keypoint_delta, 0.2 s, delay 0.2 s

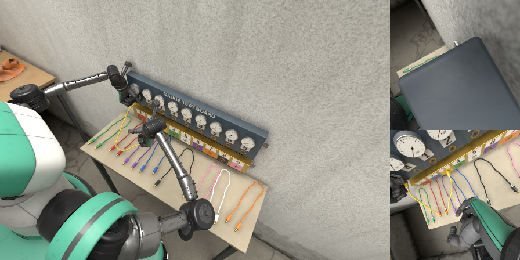R -207 699 528, -86 46 23, 51 81 29, 15, tips 17 26 106, 17 68 107, 6 43 74, -10 40 66, -22 39 60. L -234 748 776, 72 69 -12, 60 -69 -40, 0, tips 13 -43 102, 17 -66 108, 6 -45 62, -10 -43 56, -22 -42 51. Base. Camera 967, 7 77 63, 100 -8 0

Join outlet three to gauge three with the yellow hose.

R502501502497496499502504501t500500500i500500500m500500500r500500500l500500500 L500503499498502495498502496t510477481i508534475m500500500r500500500l500500500 B500500500
